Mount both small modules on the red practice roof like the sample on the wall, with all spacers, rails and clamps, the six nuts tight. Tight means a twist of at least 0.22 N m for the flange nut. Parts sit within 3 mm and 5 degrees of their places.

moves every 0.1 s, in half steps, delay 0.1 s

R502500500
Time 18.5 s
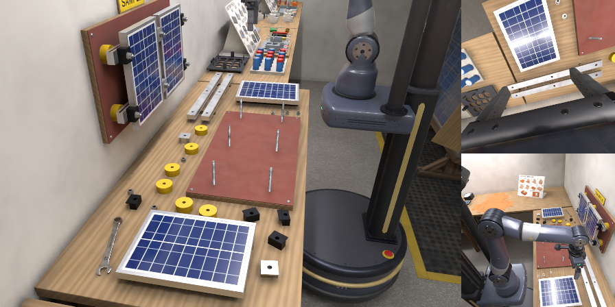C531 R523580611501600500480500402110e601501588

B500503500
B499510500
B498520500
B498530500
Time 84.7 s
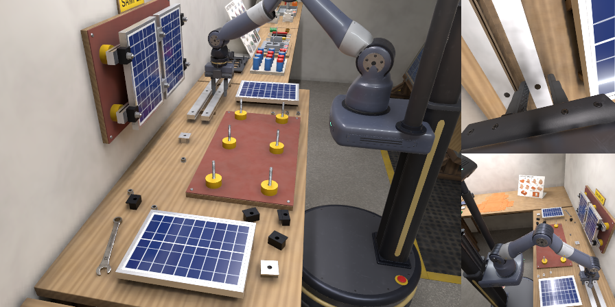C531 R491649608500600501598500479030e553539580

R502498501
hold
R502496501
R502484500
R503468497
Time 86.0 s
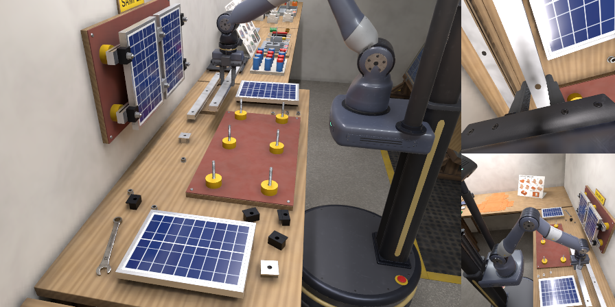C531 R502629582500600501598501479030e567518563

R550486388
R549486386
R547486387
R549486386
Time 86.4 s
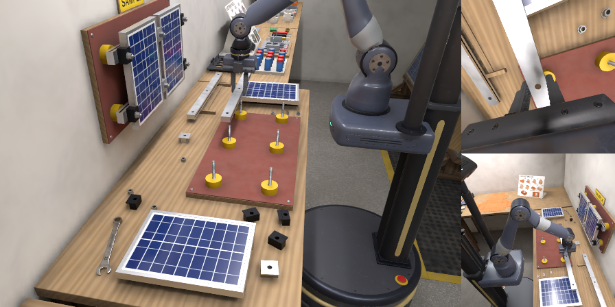C531 R512626557500600501598501479030e576511552

R549486386
R547486387
R547486387
R551486384
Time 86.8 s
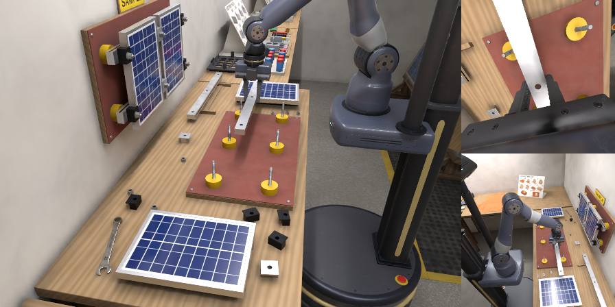C531 R523624532500600501598501479030e584507542

R551486384
R547486387
R545488393
R540490407
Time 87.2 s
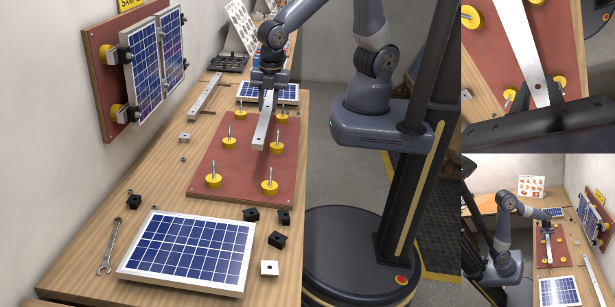C531 R533622507500600502598501479030e590506533

R530502430
R519514454498500499500
R508522475
R502524491
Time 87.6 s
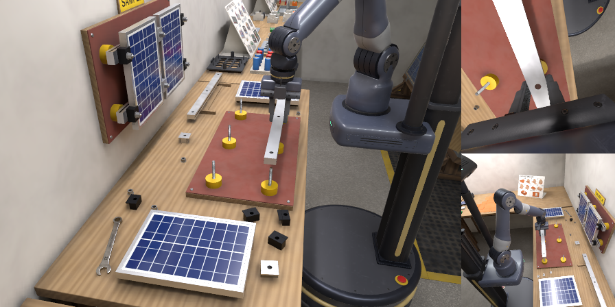C531 R538624495500600501598500480030e589507528

R502514500
hold
hold
hold
hold
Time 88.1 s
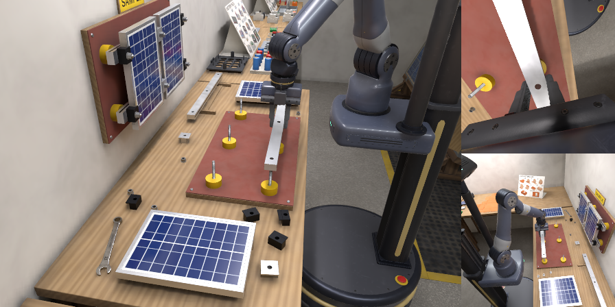C531 R538627495500600501598500480030e588508527

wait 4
R499498504
hold
hold
hold
R503500503
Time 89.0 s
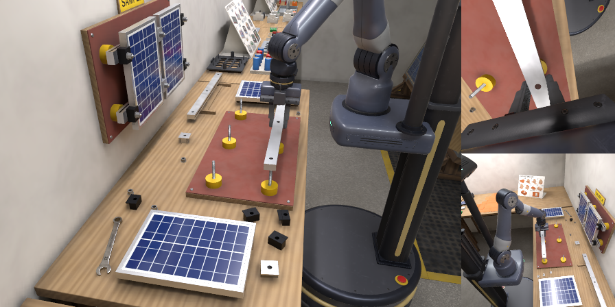C531 R537627495500600501598500480030e588508527

R503504503
R503508503
R503510503
R502512501
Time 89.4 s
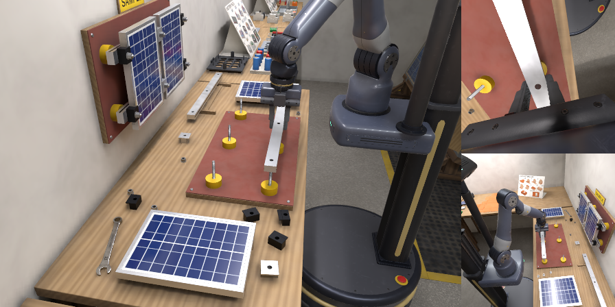C531 R538629496500600501598500480030e587509527

R500514502
R500524502
R500532502
R500540502
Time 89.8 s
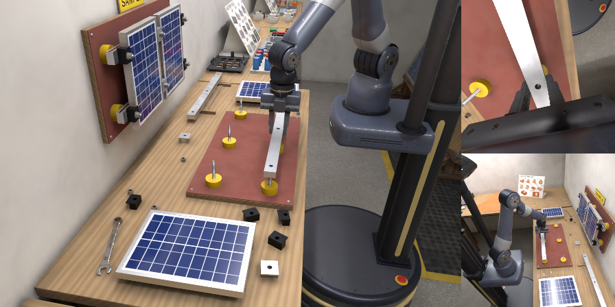C531 R538635496500600501598500480030e583511524

R500540502
R503532503
R503518503
R502506501
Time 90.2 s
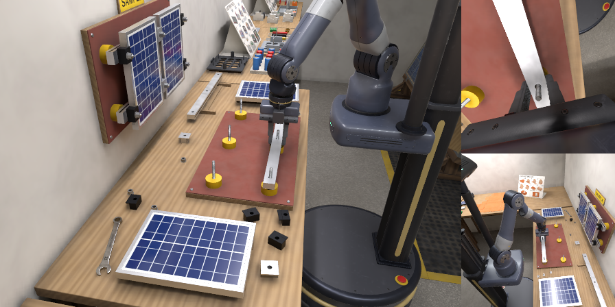C531 R538642496500600501598500480030e579514522

hold
hold
hold
R500498502500500500512
hold
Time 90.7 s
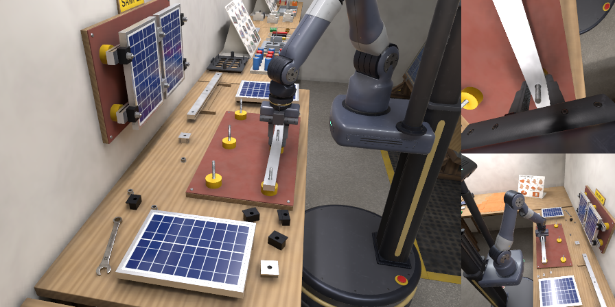C531 R538642496500600501598500480030e579514521

hold
hold
R500494502
R501482504
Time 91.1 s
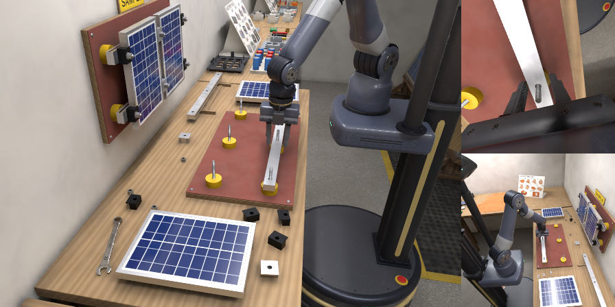C531 R538642496500600501598500480042e579514522

R497472511
R490468525
R477472547
R463478573
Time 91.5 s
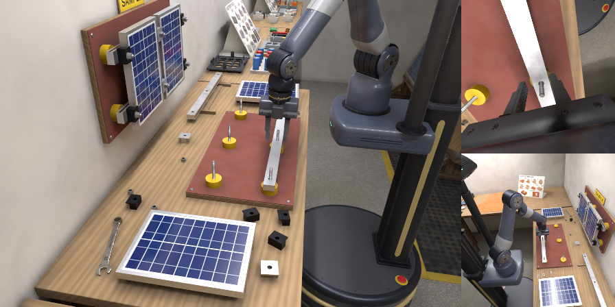C531 R536637499500600501598500480042e581511526

R452484593
R446484605
R445482607
R445480609
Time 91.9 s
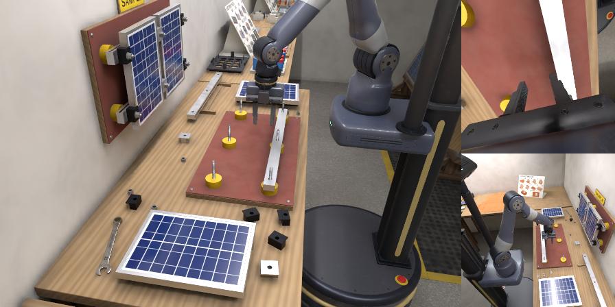C531 R524632522501600500598499480042e578511537

R444482611
R442482612
R443482609
R443482609
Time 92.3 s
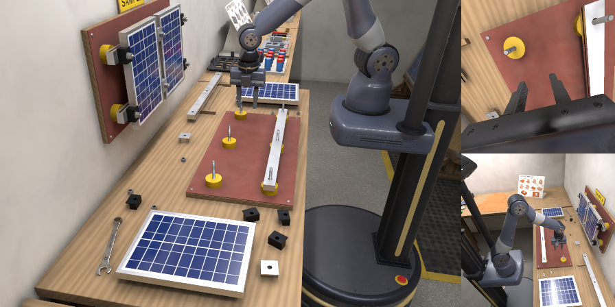C531 R513629543501600500598499480042e574513547

R444480611
R445482609
R443482610
R443482610
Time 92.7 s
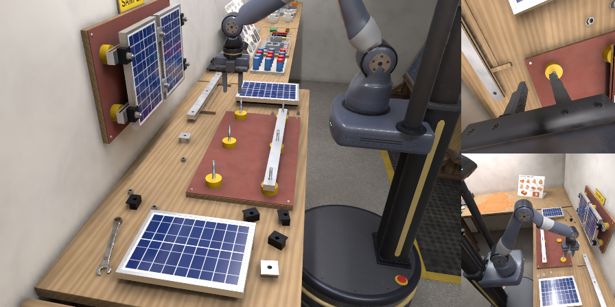C531 R501625568501600500598499480042e567518558

R445482607
R443482610
R446486605
R451492599
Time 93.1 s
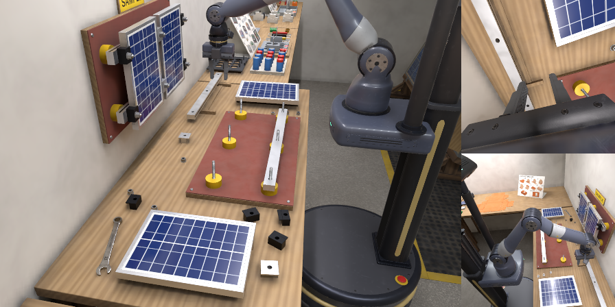C531 R488621592501600500598499480042e559527570

R458508585
R466528569
R477550545
R487566528
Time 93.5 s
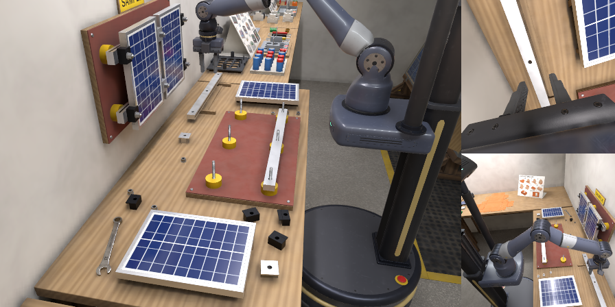C531 R479625609501600500598499479042e552539578

R493564514
R500548506500500502500
R500524502
R502508500
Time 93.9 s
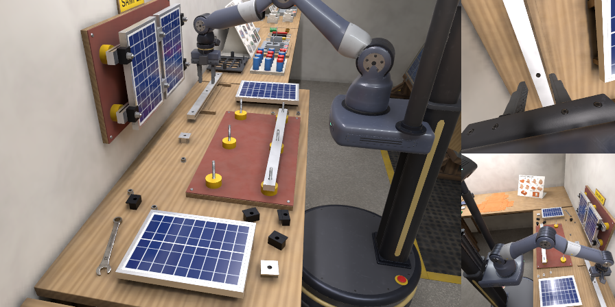C531 R478638612500600500598500480042e549545580

hold
hold
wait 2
R501498498
hold
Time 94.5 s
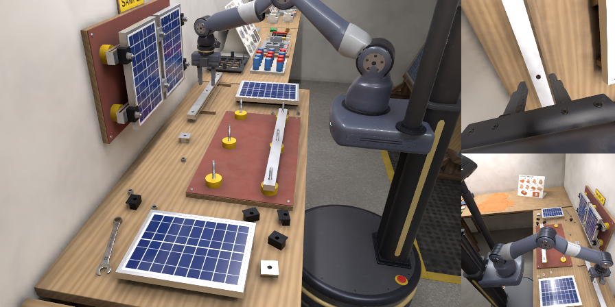C531 R478638612500600500598500480042e549545580

hold
R502498500
hold
R502500500
R502510500
R502520500500498500500
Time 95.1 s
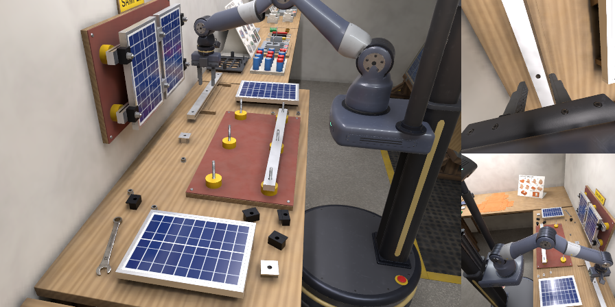C531 R478638611500600500598500480042e548545580

R502532500
R502540500
R502536500
R502522500
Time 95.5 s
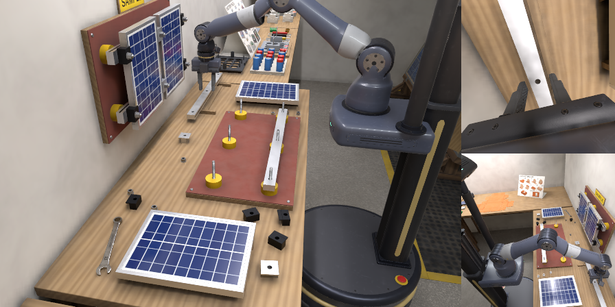C531 R478646611500600500598500480042e547549581

R504512499
hold
hold
hold
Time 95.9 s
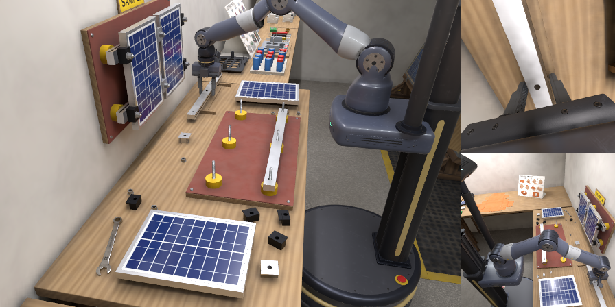C531 R478649611500600500598500480042e546550581

R500498500500500500480
hold
R502498500
hold
hold
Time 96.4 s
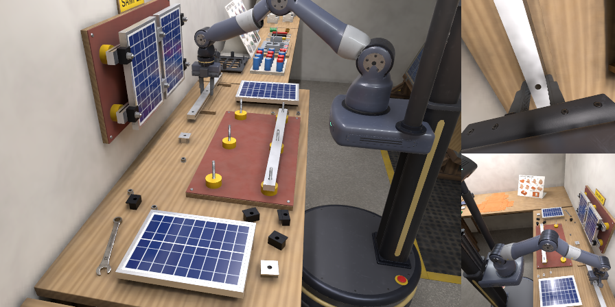C531 R478649611500600500598500480030e546550581

hold
R502490500
R502478500
R504460491
R506446476
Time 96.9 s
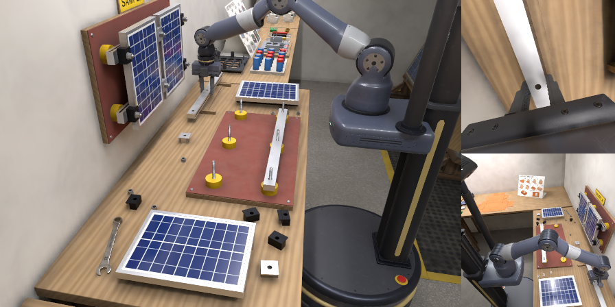C531 R478646611500600500598500480030e547547580

R510446452
R517462428
R523474405
R527480390
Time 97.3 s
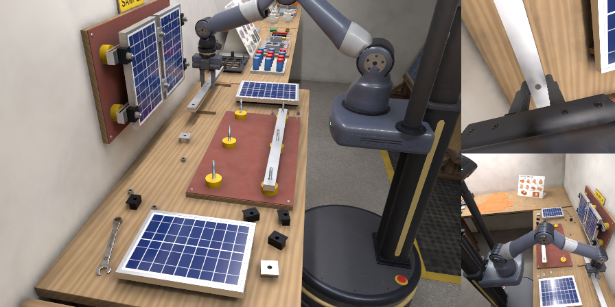C531 R481637598500600501598500480030e551536572

R529484381
R528484377
R528484377
R529484379
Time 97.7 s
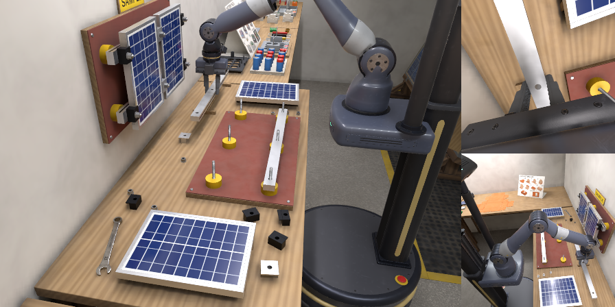C531 R486634572500600501598500480030e556527558

R528484377
R528484377
R529484379
R530484377
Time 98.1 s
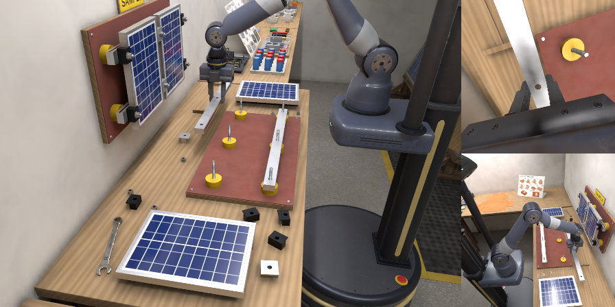C531 R492631546500600501598500480030e561522545

R530484377
R529484379
R527484390
R524486401
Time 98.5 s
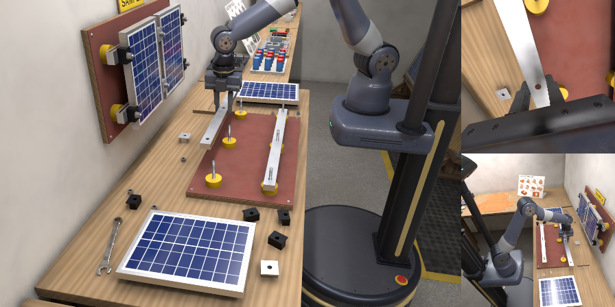C531 R498628518500600501598500480030e565520533

R519488421
R514490449
R508494475
hold
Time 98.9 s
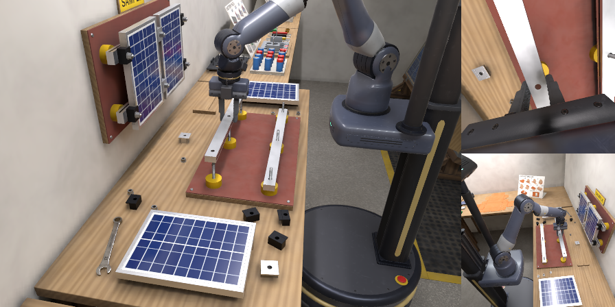C531 R501626503500600501598500480030e567520528

hold
hold
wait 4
R502498501
R503502503
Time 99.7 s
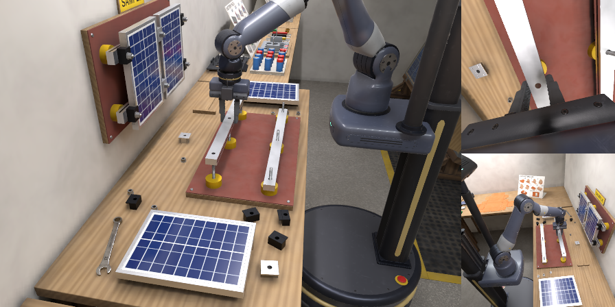C531 R501627503500600501598500480030e567520527

R503506503
R503508503
R502510501
R500514502
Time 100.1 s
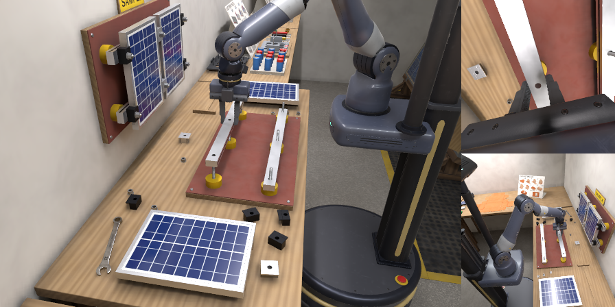C531 R501629503500600501598500480030e566521527

R500524502
R502532501
R502538501
R502538501
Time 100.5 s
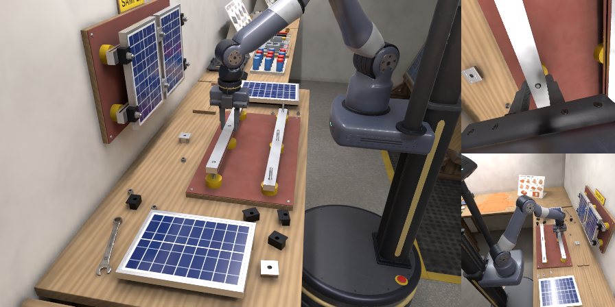C531 R501637503500600501598500480030e563524526

R501528504
R503516503
R502506501
hold
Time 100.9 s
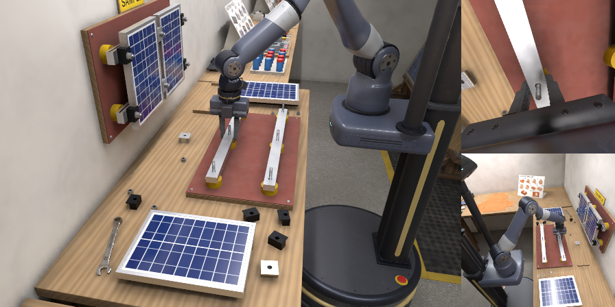C531 R501642503500600501598500480030e560527525

hold
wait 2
R502496501500502500500
R503496503
hold
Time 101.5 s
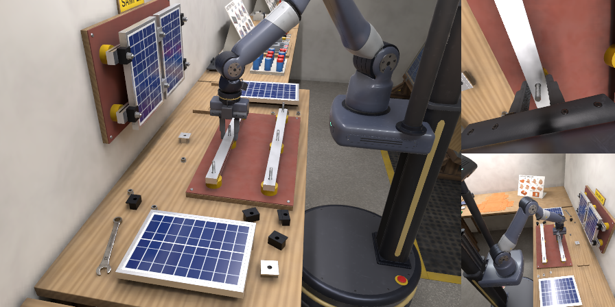C531 R501642503500600501598500480030e560527525

hold
hold
R500498502500500500512
hold
R502498501
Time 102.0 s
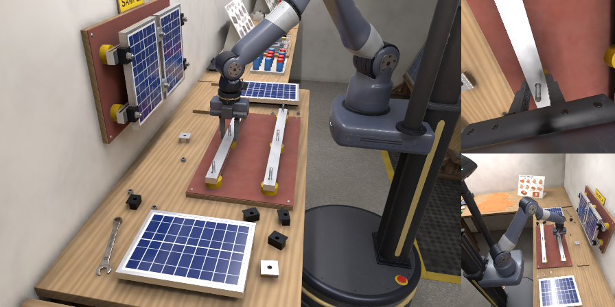C531 R501641503500600501598500480039e560527525

hold
R502494501
R502486501
R502470501
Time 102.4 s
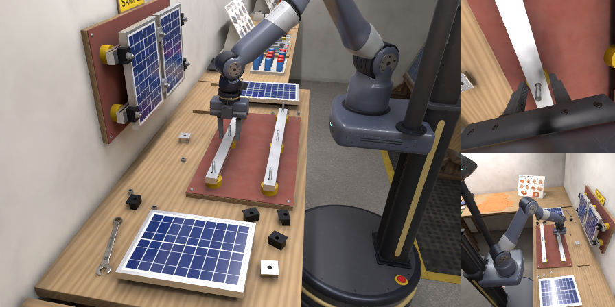C531 R501641503500600501598500480042e561526525

R502452501
R502442501
R500438502
R500448502
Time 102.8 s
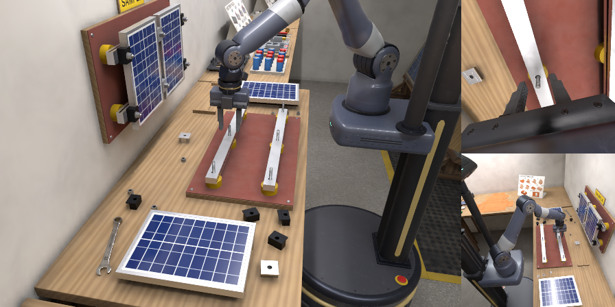C531 R501631503500600501598500480042e566521527

R502464501
R502482501
R502492501
hold
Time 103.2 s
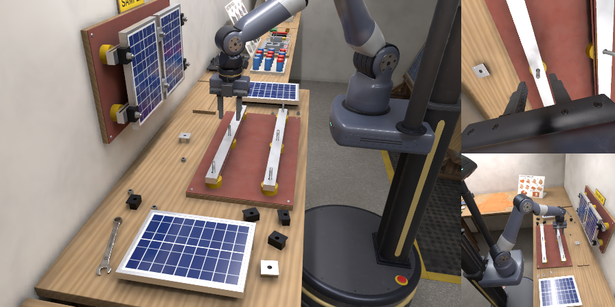C531 R501624503500600501598500480042e568519528

hold
hold
B498504500
B495512500
B491520500
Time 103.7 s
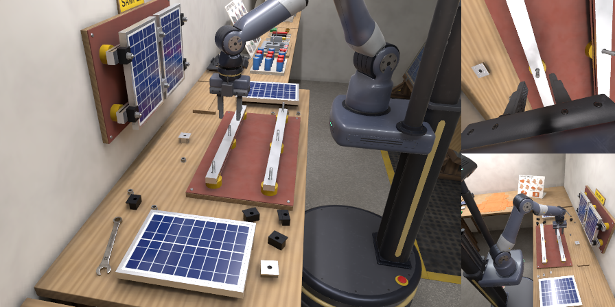C531 R502624501500600501598500480042e568519526

B487528501
B484534501
B481542501
B478548501
